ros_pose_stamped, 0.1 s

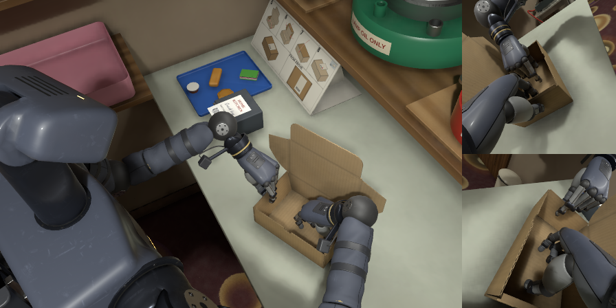R 491 -85 16, 1 0 -100, -11 99 0, 40, tips 15 8 124, 15 83 125, 6 44 73, -10 41 65, -21 39 59. L 467 67 53, 2 -13 -99, -18 97 -13, 0, tips 14 -51 123, 16 -71 125, 6 -46 64, -10 -42 57, -22 -41 51. Base. Camera 42 -448 1064, 35 52 -78, 76 -65 -10
right_pose: {position: {x: 0.4907, y: -0.0848, z: 0.0159}, orientation: {x: -0.054, y: 0.999, z: 0.002, w: 0.004}}
right_gripper: {position: 0.0397}
right_thumb: {thumb_x: 0.0151, thumb_y: 0.0084, thumb_z: 0.1241}
right_index: {index_x: 0.0151, index_y: 0.0825, index_z: 0.1249}
right_middle: {middle_x: 0.0061, middle_y: 0.0437, middle_z: 0.0732}
right_ring: {ring_x: -0.0102, ring_y: 0.0405, ring_z: 0.0648}
right_little: {little_x: -0.0214, little_y: 0.0392, little_z: 0.0589}
left_pose: {position: {x: 0.4667, y: 0.0666, z: 0.0527}, orientation: {x: -0.092, y: 0.994, z: -0.066, w: 0.005}}
left_gripper: {position: 0.0000}
left_thumb: {thumb_x: 0.0141, thumb_y: -0.0508, thumb_z: 0.1230}
left_index: {index_x: 0.0165, index_y: -0.0708, index_z: 0.1250}
left_middle: {middle_x: 0.0062, middle_y: -0.0456, middle_z: 0.0637}
left_ring: {ring_x: -0.0103, ring_y: -0.0419, ring_z: 0.0566}
left_little: {little_x: -0.0217, little_y: -0.0413, little_z: 0.0514}
base: {forward: 0.0000, left: 0.0000, turn_left: 0.000}

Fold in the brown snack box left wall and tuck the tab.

right_pose: {position: {x: 0.4902, y: -0.0880, z: 0.0023}, orientation: {x: -0.053, y: 0.999, z: -0.002, w: 0.000}}
right_gripper: {position: 0.0463}
right_thumb: {thumb_x: 0.0154, thumb_y: 0.0047, thumb_z: 0.1242}
right_index: {index_x: 0.0147, index_y: 0.0884, index_z: 0.1251}
right_middle: {middle_x: 0.0061, middle_y: 0.0437, middle_z: 0.0729}
right_ring: {ring_x: -0.0103, ring_y: 0.0406, ring_z: 0.0642}
right_little: {little_x: -0.0209, little_y: 0.0392, little_z: 0.0586}
left_pose: {position: {x: 0.4695, y: 0.0616, z: 0.0508}, orientation: {x: -0.092, y: 0.993, z: -0.068, w: 0.004}}
left_thumb: {thumb_x: 0.0170, thumb_y: -0.0779, thumb_z: 0.1086}
left_index: {index_x: 0.0191, index_y: -0.0498, index_z: 0.1179}
left_middle: {middle_x: 0.0062, middle_y: -0.0452, middle_z: 0.0630}
left_ring: {ring_x: -0.0106, ring_y: -0.0419, ring_z: 0.0567}
left_little: {little_x: -0.0212, little_y: -0.0411, little_z: 0.0515}
